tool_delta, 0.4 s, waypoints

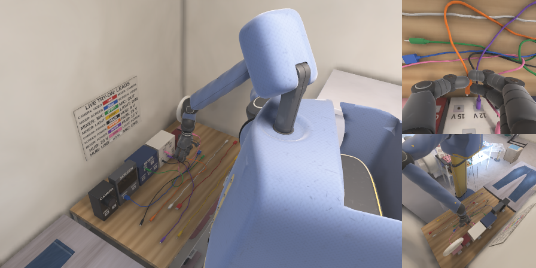R -56 1188 1289, -10 99 -1, -53 -7 -84, 0, tips 0 -11 159, 15 8 159, -15 13 161. Base. Camera 1234, 3 61 79, 100 -4 0

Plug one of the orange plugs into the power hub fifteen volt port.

R473480511499500489500t500522483i500483489m500477487
